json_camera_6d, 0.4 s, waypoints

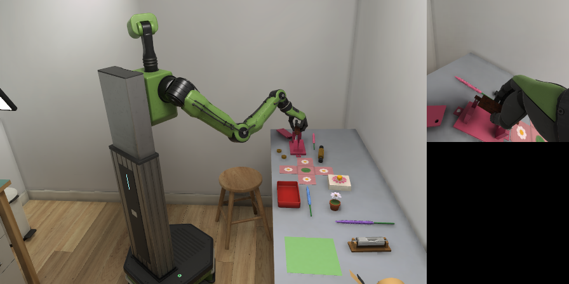R 441 -70 1819, 9 84 54, 98 3 -19, 19, tips 16 31 124, 23 66 125, 6 65 126, -10 41 57. Base. Camera 872, -6 -90 -43
{"arm": {"position": [0.441, -0.070, 1.819], "rotation": [0.176, -0.546, 0.819, 0.981, 0.025, -0.194], "gripper": 0.019, "thumb": [0.016, 0.031, 0.124], "index": [0.023, 0.066, 0.125], "middle": [0.006, 0.065, 0.126], "ring": [-0.010, 0.041, 0.057]}, "base": [0.000, 0.000, 0.000]}

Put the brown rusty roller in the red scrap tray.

{"arm": {"position": [0.377, -0.094, 1.833], "rotation": [-0.006, -0.489, 0.872, 0.998, -0.057, -0.025], "gripper": 0.005, "thumb": [0.018, 0.063, 0.110], "index": [0.022, 0.051, 0.120], "middle": [0.005, 0.046, 0.117], "ring": [-0.010, 0.043, 0.056]}, "base": [0.000, 0.000, 0.000]}
